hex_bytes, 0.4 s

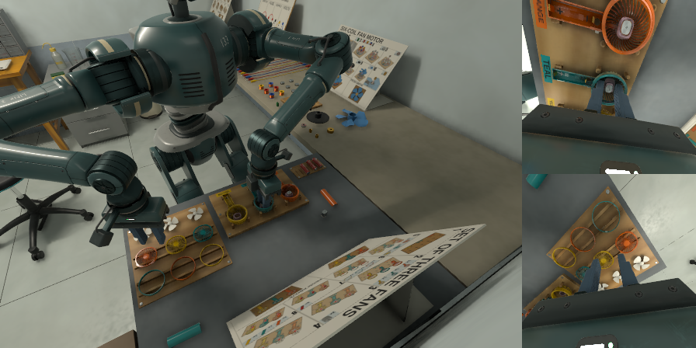R -261 500 311, 0 100 0, -100 0 0, 32. L -1 565 472, -1 100 0, 46 0 -89, 20. Base. Camera 592, -1 69 72, 100 2 0

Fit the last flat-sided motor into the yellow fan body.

800800800800800800B5A84F8406C5800800800D1C800800800
